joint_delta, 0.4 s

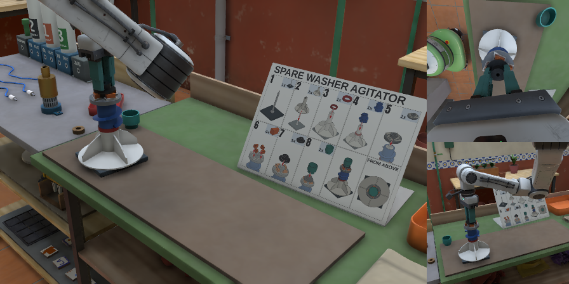R joints 34 47 -99 129 50 -109 168, 661 203 223, 0 0 -100, 97 23 0, 28. Torso joints 615. Base. Camera 39 -763 635, 64 62 -46, 69 -72 1

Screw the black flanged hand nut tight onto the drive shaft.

R496501502497502496502515 B500500500
